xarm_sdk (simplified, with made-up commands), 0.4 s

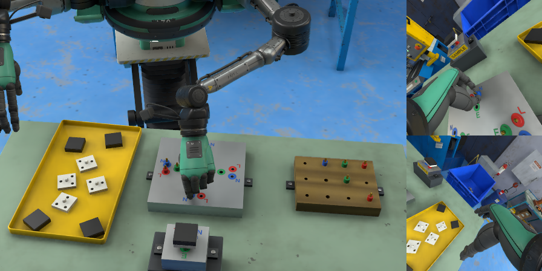R 539 -344 272, 0 0 -100, 100 0 0, 96, tips 15 -12 123, 21 106 124, 4 106 125, -13 107 122, -28 104 102. L 623 8 49, 2 2 -100, -100 8 -2, 1, tips 16 -35 124, 17 -57 125, 7 -45 62, -10 -43 56, -22 -42 51. Base. Camera 1456 -86 997, -73 11 -68, 15 99 0
right.set_servo_cartesian([538.7, -343.9, 272.5, -180.0, 0.0, 90.0])
right.set_gripper_position(850)
right.move_thumb(15.0, -12.0, 123.1)
right.move_index(21.1, 105.6, 124.2)
right.move_middle(4.0, 106.3, 125.3)
right.move_ring(-12.5, 106.7, 121.6)
right.move_little(-28.1, 104.4, 102.2)
left.set_servo_cartesian([623.3, 8.4, 49.4, -179.1, 1.4, -94.7])
left.set_gripper_position(9)
left.move_thumb(15.8, -35.0, 123.8)
left.move_index(16.5, -57.0, 125.3)
left.move_middle(6.7, -45.0, 62.4)
left.move_ring(-10.5, -43.0, 55.7)
left.move_little(-22.0, -41.6, 50.9)
base.move(0.0, 0.0, 0.0)

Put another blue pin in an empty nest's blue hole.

right.set_servo_cartesian([538.8, -343.9, 272.4, -180.0, 0.0, 90.0])
left.set_servo_cartesian([622.7, 8.5, 54.9, -179.1, 1.4, -94.7])
left.set_gripper_position(28)
left.move_thumb(15.9, -32.9, 124.0)
left.move_index(16.2, -59.1, 125.5)
left.move_middle(6.7, -45.0, 62.3)
left.move_ring(-10.7, -43.3, 55.4)
left.move_little(-21.3, -40.7, 51.5)
base.move(0.1, 0.0, 0.0)
